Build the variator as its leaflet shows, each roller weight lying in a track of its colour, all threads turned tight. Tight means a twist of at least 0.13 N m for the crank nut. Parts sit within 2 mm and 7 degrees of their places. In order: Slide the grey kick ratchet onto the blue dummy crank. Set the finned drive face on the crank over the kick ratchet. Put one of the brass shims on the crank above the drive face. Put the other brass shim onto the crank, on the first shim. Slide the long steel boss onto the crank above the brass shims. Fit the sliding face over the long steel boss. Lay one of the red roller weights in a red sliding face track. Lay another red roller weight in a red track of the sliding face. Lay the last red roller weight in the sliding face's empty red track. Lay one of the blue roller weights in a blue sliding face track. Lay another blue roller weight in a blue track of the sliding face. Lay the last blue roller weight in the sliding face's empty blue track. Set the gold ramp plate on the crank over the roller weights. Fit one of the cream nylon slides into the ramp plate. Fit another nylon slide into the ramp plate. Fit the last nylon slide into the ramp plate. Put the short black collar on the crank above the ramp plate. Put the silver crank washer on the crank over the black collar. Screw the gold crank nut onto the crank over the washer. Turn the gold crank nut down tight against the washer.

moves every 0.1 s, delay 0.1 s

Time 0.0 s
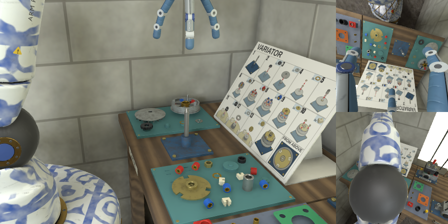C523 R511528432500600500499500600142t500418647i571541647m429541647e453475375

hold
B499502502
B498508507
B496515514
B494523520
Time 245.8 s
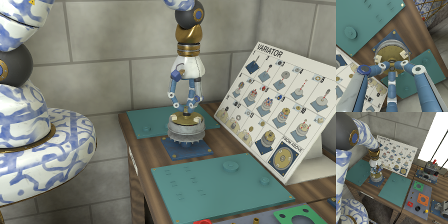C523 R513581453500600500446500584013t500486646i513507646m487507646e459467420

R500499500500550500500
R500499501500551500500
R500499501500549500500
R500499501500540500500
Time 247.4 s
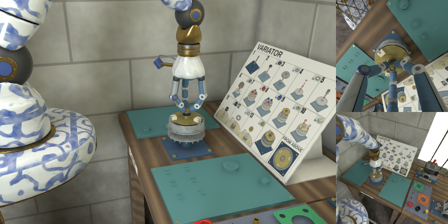C523 R513581453500600500582500557014t500486646i515505646m490510646e455466429

hold
hold
R499499501500506500500
R499499501500511500500i468492479m521476480
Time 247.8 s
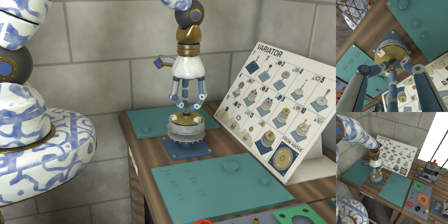C523 R513581453500600500583500556013t500486646i514505646m489509646e455466429

R500499501500513500500
R500499501500513501500
R500499500500508500500t501522487i473488481m526482480
R501499499500503500500t501522487i476486482m528484480
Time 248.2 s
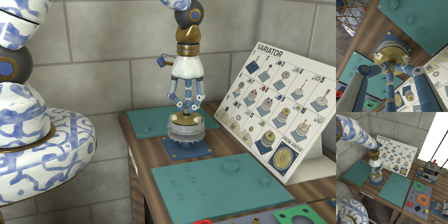C523 R512581454500600500592500540014t500486646i509510645m484503646e454466430

hold
Ri477485482m529486480
hold
Ri478484482m530487480
Rt500517491i483487487m523490486
Rt500506497i494495496m508496496
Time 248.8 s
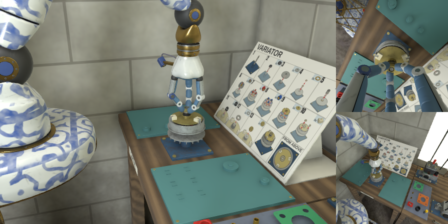C523 R512581454500600500592500538013t500486646i509510645m484503646e454466430

Rt500499500i500501500m499500500
Rt500499500i501501500
Rt500499500i501501500m498500500
R500500499t500499500i501501500m498501500
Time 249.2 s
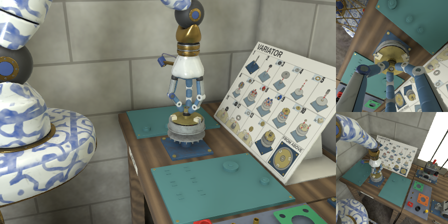C523 R513581454500600500592500538017t500483647i511511646m483504647e454466430

Rt500497499i503502499m497502499
Rt500497499m497502500
hold
Rt500499500i503500501m500503500
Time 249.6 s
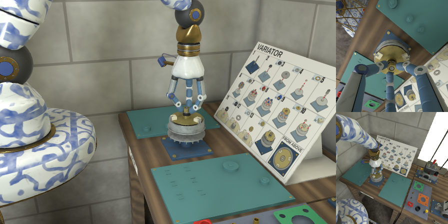C523 R513581454500600500592500539023t500481646i513512645m480505646e454466430

R500500500500497500500i503499501m502504500
R500500500500486500500i503498501
R500500500500474500500
R500499500500463500500m501501500
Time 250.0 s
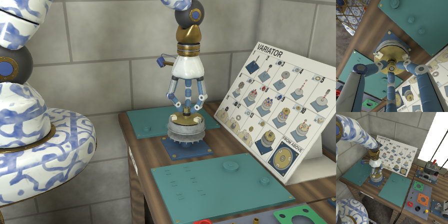C523 R513581454500600500590500543025t500480646i516512646m481509646e454466430

R500499500500458500500i501500500
R500500499500460500500
R500500499500467500500
R500500500500481500500
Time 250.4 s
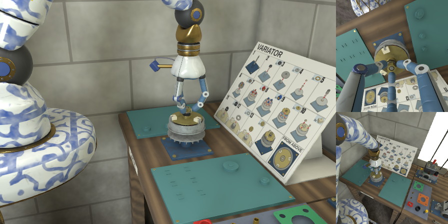C523 R513581454500600500549500587025t500480646i518511646m482510646e456466426

R500500500500493500500
hold
R500499500
Rt500501500i499499500m502499500
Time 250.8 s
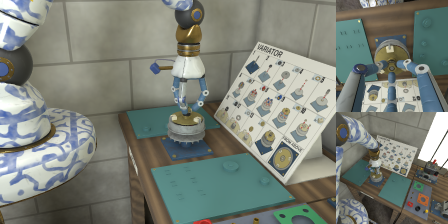C523 R513581454500600500533500594026t500480646i518511646m482510646e456466425

Rt500504500i497498500m504498500
hold
Rt500504500i497498500m504498500
Rt500504500i496498500m504498500
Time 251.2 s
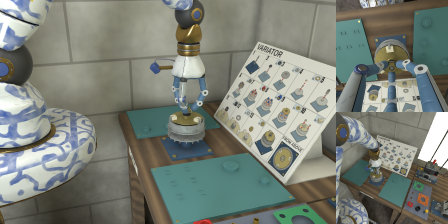C523 R513581454500600500534500594020t500482646i516509646m485509646e456466425

Rt500499500i496498500m504498500
Rt500501500i500499500m501499500
Rt500509496i490494494m511493493
Rt500518491i479488486m522488485
Rt500523486i473485479m528484478
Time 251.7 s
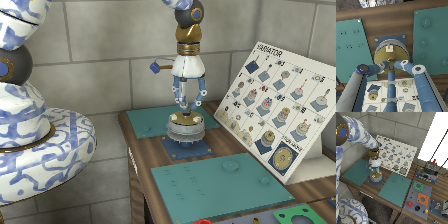C523 R513581454500600500534500594015t500484646i513508646m487507646e456466425

R500500500500501500500t500522487i474485481m527485480
R500500500500506500500
R500499500500511500500
R500499500500514500500m526484480
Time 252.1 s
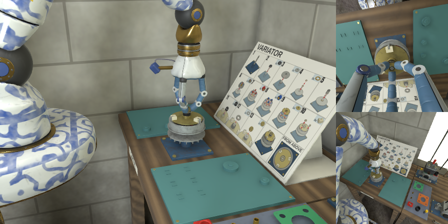C523 R513581454500600500539500592013t500485646i513507645m488507646e456466425

R499500500500514500500
R499500500500514500500
R499500500500514500500
R499500500500515500500i472488481m525482480
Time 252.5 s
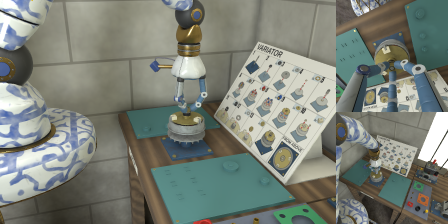C523 R513581453500600500555500584013t500485646i514506646m489508646e456466426

R499500501499515500500
R499500501499514500500
R499500500500514500500i472489481m524480480
R499500500500515500500
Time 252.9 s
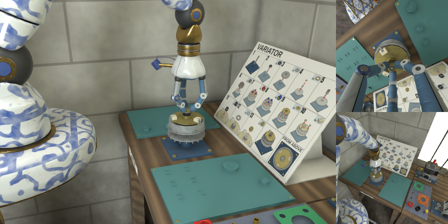C523 R513581453500600500571500570013t500485646i514506646m489509646e455466428

R499500501500514500500
R499500501499508500500
R499500501499503500500
hold
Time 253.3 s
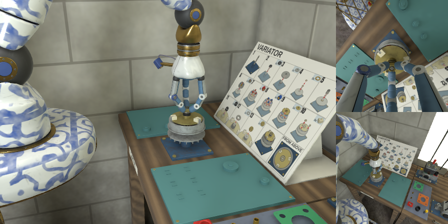C523 R513581454500600500582500557013t500485646i512508645m487506646e455466429

hold
hold
R500500500500506500500
R500500500500513500500i476486482m527484479
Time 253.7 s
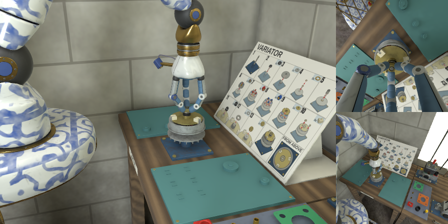C523 R513581454500600499583500556013t500485646i511508645m487506646e455466429

R500500500500516500500
R500500500500515500500
R500500500500515500500
R499500500500516500500
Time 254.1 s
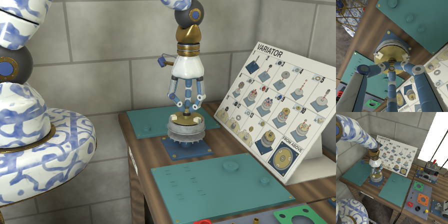C523 R513581453500600499593500536013t500485646i513506645m488508646e454466430

R499500500500516500500
R500500501500515501500i473489482m525480479
R500500501500509501500
hold
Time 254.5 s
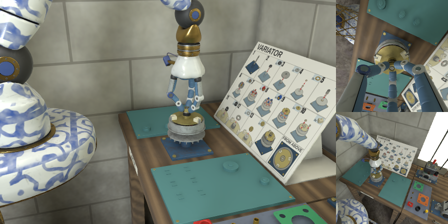C523 R513581453500600499599500515013t500485646i513506645m489509646e454466431

hold
R500499501501506500500m524479479
R500499501501511500500
R500500501500513500500
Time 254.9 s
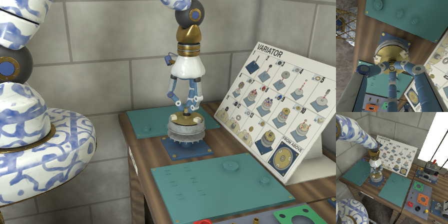C523 R513581453500600500600500509013t500485646i513506645m488508646e454466432

R499500501500513500500
R500500501500513500500i472490482m524479479
R500500501500512500500
R500500501500508500500
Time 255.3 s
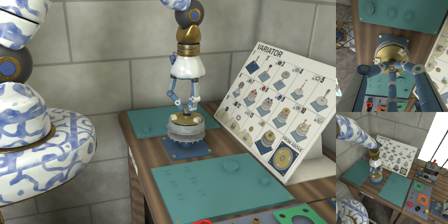C523 R513581453500600499600500491013t500485646i514505645m489508646e453466433

Ri471492481m523478479
hold
hold
R500500501500505500500
R500500501500509500500i470493481m523477479
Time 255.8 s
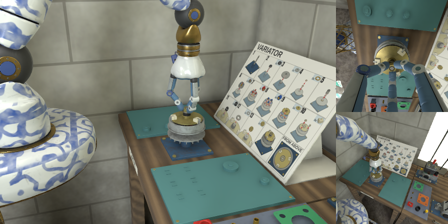C523 R513581453500600500599500486013t500485646i514505645m489508646e453466433

R500500501500511500500
R500500501500512500500
R500500501500512500500
R500500501500511501500
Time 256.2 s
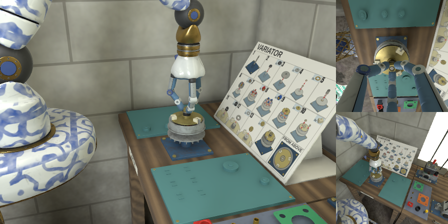C523 R513581453500600500597500474013t500485646i513506645m488508646e452466434

hold
R500500501500503500500i471493482m522476479
hold
hold
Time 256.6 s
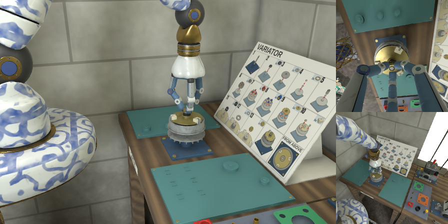C523 R513581453500600500593500463013t500485646i513506645m489509646e452467434

R500500501500507500500m522475478
R500500501500513500500
R500500501500516500500
R500500501500515501500i470495482m521473478
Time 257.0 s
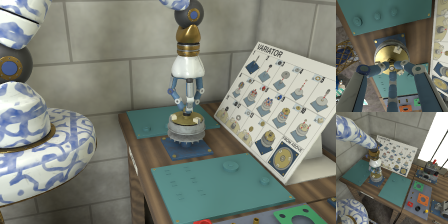C523 R513581453500600499589499455013t500485646i513506645m489510646e452467435

R500500501501510501500
R500500501501505500500t501521487m520470477
hold
Rt501522487i469497482m519469477
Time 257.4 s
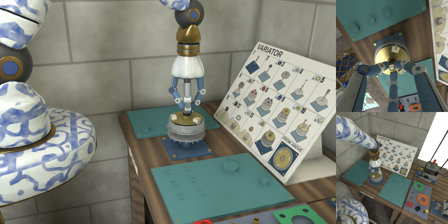C523 R513581453500600499582500443014t500485646i514505645m490511646e451467436

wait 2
Rt501515492i477498488m514475484
Rt501500501i490507498m505484494
Rt500466508i521520508m475508507
Rt500448505i548532504m453524505
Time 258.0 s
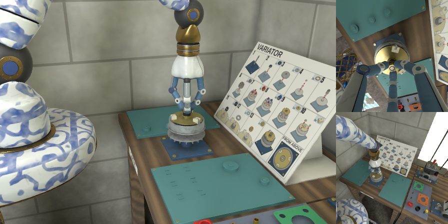C523 R513581453501600500582499443017t500483647i514507646m488510646e451467436

Rt500444499i547524502m446530500
Rt500467495i534515496
Rt500482495i520509494m480512494
Rt500491496
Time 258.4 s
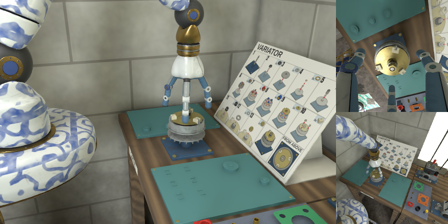C523 R513581454500600500582500443134t500423649i562536650m435537649e452467436

hold
Rt500502499i501501499m500500499
R500505499t500513500i494497499m505497499
R500512499t500515500i490494499m509495499
